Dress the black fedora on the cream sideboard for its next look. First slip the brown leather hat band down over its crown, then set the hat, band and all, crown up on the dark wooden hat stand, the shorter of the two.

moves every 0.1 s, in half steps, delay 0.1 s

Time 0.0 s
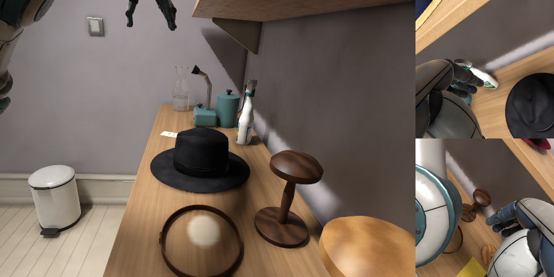C524 R449488320500600500591501542093t515490622i521603619m504605623r487605619l472601598e388473238 L467496422500600500409500458093t515510622i521397619m504395623r487394619l472398598e437487340

hold
L502502501
L507508504498502499500
L518520510495506496500
L528536516492508494500e501494514
L539550519489510491500e499490517
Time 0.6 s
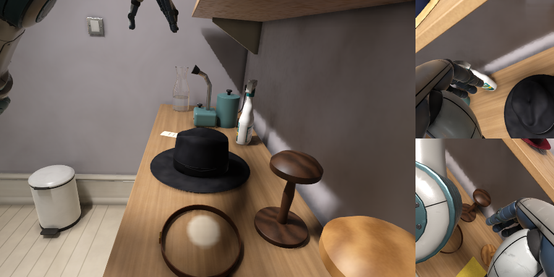C524 R448488320500600500591500542093t515490622i521603619m504605623r487605619l472601598e388473238 L469498422501600498408500460093t515510622i521397619m504395623r487394619l472398598e438487341

L549560520486514486500e501490524
L557570519484514481500e503490531
L565580516481512479500e504492532
L572588508478510474500e503492537
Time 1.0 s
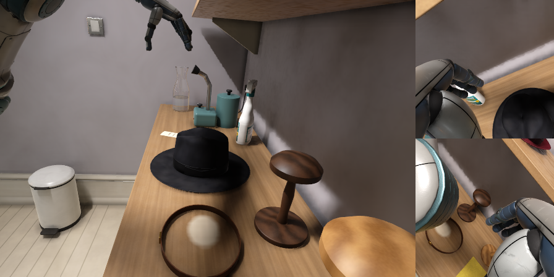C524 R448488320500600500591500542093t515490622i521603619m504605623r487605619l472601598e388473238 L479511426510599487405506469093t515510622i521397619m504395623r487394619l472398598e438485346

L576594496473508470500e502492538
L580596486470504470500e501490540
L582596475467498467500e499490541
L579590462465492468500e498492540
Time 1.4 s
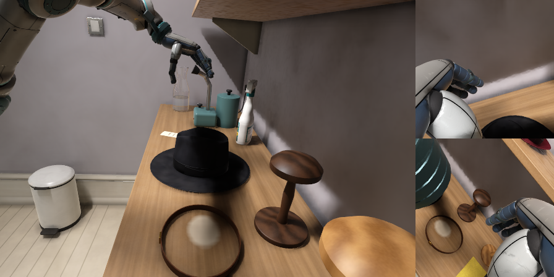C524 R449488320500600500591500542093t515490622i521603619m504605623r487605619l472601598e388473238 L499533424531588464406521472093t515510622i521397619m504395623r487394619l472398598e438483358

L575584451464488472500e496494539
L572574440460484476500e495494537
L565566432459482481500e493494536
L556556427459482484500e493494536
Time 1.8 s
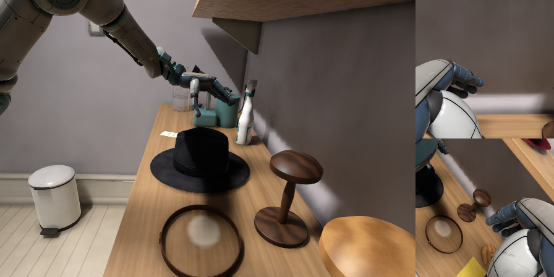C524 R449488320500600500591501542093t515490622i521603619m504605623r487605619l472601598e388473238 L514548414548570447414528458093t515510622i521397619m504395623r487394619l472398598e438482364

L547548422459482489500e493494533
L539538423463482495500e491494529
L530530424464484499500e491496526
L522522430467488501500e492498522
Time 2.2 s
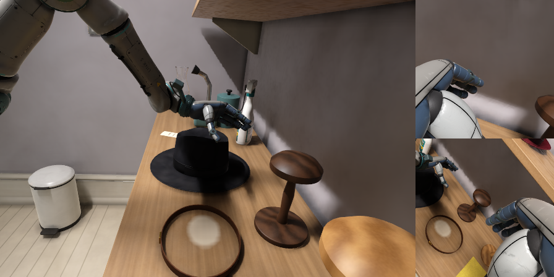C524 R449488320500600500591501542093t515490622i521603619m504605623r487605619l472601598e388473238 L526558397561547436423519440093t515510622i521397619m504395623r487394619l472398598e436481372

L519516435472492502500e495498519
L513512448479494503500e496498515
L507506461485496503500e495498512
L505502475490498502500e496500507
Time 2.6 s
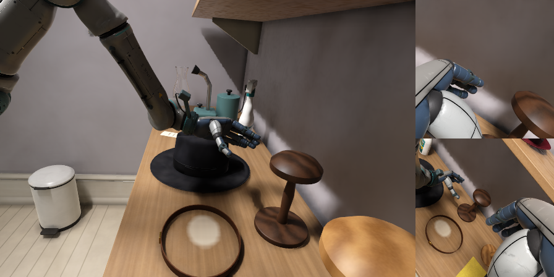C524 R449488320500600500591501542093t515490622i521603619m504605623r487605619l472601598e388473238 L530562382566534432427504431093t515510622i521397619m504395623r487394619l472398598e435481376

L502500488494498500500
hold
hold
L503504500t500499500i500501500m500501500r500501500l500501500
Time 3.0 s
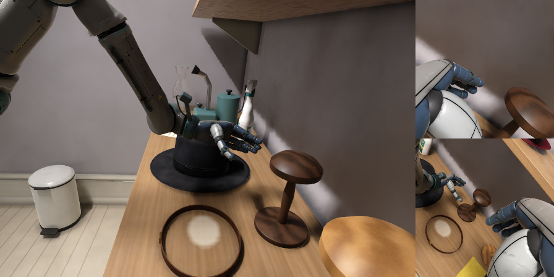C524 R449488320500600500591501542093t515490622i521603619m504605623r487605619l472601598e388473238 L530562379567531432428500430093t515510622i521397619m504395623r487394619l472398598e435480377

L512520495t500488500i500511503m500512500r500512500l500508504
L522538490r500512500
L533552486t500489500m500511500r500511499
L541560482t500488500i500510502m500512500r500510500l500505502
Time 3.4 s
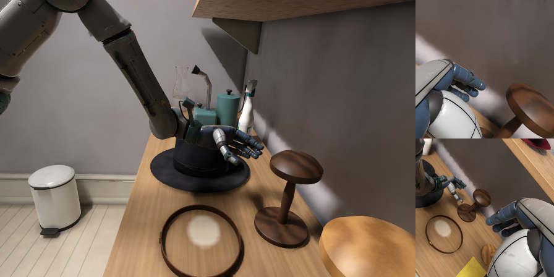C524 R448488320500600500591500542093t515490622i521603619m504605623r487605619l472601598e388473238 L534567377566531432428500430078t515499622i521406622m504406623r488406620l472405602e441486377

L544558479502502501500t500489500i500511501m500512500r500512500l500505502
L546550473t500491500m500511500r500511500l500505502
L547538466t500494500m500505500r500504500l501505502
L547524463500498500500t500496500i500504500m500503500r500503500l501506502
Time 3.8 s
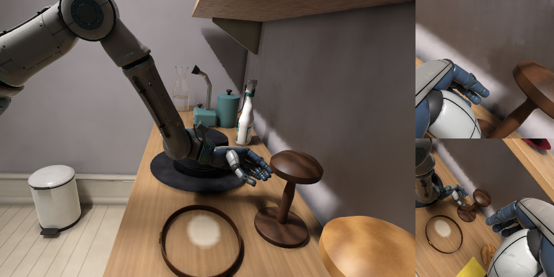C524 R449488320500600500591501542093t515490622i521603619m504605623r487605619l472601598e388473238 L542578373565531431427500431056t515488622i521417623m504418623r488418620l472411604e448495375

L547516463t500495499i500506500m500504499l500507502
L544512464t500502500i500503500m500501500l500502501
L537506466t500500499l500503501
L531502466t501486497i500508499m500503499
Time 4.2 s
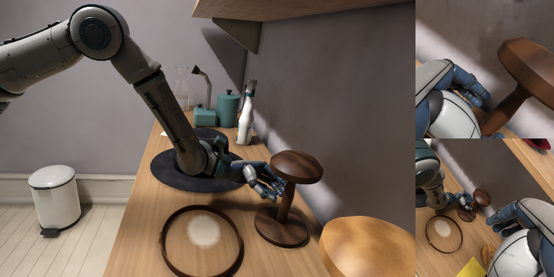C524 R449488320500600500591500542093t515490622i521603619m504605623r487605619l472601598e388473238 L553583365566531431428500431046t515483622i521422623m504422623r488420620l472417606e453503371

L527500471t500499500i500499500m500499500
L525500474e507514480
L514500486e504508485
L504500495
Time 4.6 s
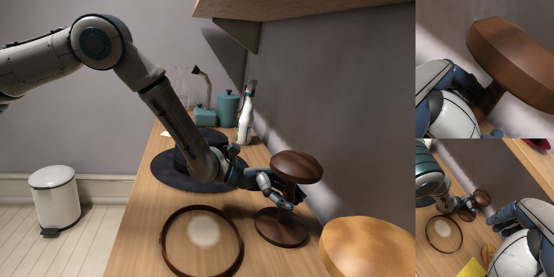C524 R449488320500600500591501542093t515490622i521603619m504605623r487605619l472601598e388473238 L559583358566531431428500431043t515481621i521423623m504422623r488421620l473419607e455506367

hold
hold
Lt500495500i500506500m500506500r500506500l500506501
Lt500489500i500512500m500512500r500512500l500512501
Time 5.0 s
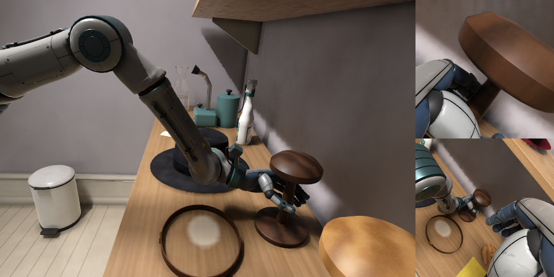C524 R449488320500600500591501542093t515490622i521603619m504605623r487605619l472601598e388473238 L560583358566531432428500431045t515483622i521422623m504422623r488422620l472421607e455506367

Li500512500m500512500r500512500l500512501
Lt500490500i500512499m500512500r500512500l500509500
Lt500491500i500506500m500505500r500506500l500505500
Lt500497500i500504500m500504500r500504500l500504500
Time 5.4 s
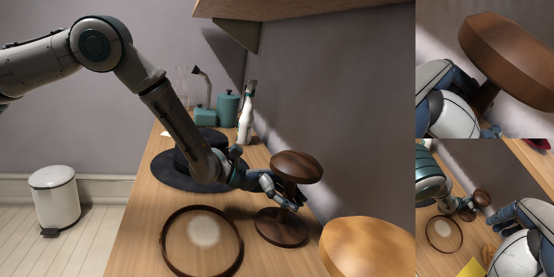C524 R449488320500600500591501542093t515490622i521603619m504605623r487605619l472601598e388473238 L560583358566531432428500431020t515471622i521436623m504436623r488436620l472433608e455506367

Lt500496500m500502500l500503500
Lt500497499r500505500l500506500
Lt501489496i499505499m500503499l500505500
Lt502484493i499509498m500505498l500502500
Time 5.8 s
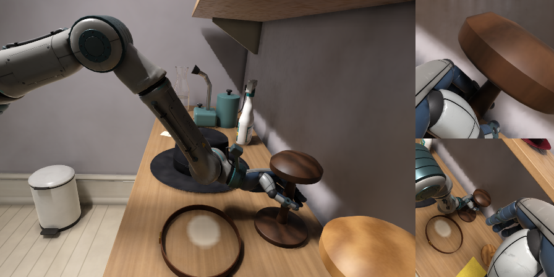C524 R449488320500600500591501542093t515490622i521603619m504605623r487605619l472601598e388473238 L560583358566531432428500431010t515464621i521439622m504439623r488441620l472438608e455506367

Lt500502501i501500500m500499500r500497500l501499500
Li501497501m500498501l501500500
Lt499510504l500498500
Lt499504501l499498500
